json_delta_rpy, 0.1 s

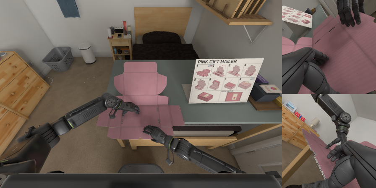R 314 -43 805, 33 47 -82, 47 67 57, 59, tips 15 3 104, 18 74 105, 4 74 105, -10 74 102, -23 74 92. L 445 68 812, 1 -3 -100, -18 98 -3, 81, tips 11 11 103, 18 -89 104, 2 -89 104, -11 -91 102, -23 -88 86. Base. Head 0 52. Camera 123 0 1437, 62 0 -79, 0 -100 0

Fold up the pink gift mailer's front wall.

{"right": {"position": {"x": -0.3, "y": 0.3, "z": 13.1}, "rotation": {"roll": -1.0, "pitch": 0.5, "yaw": -0.1}, "grip": 0.54}}
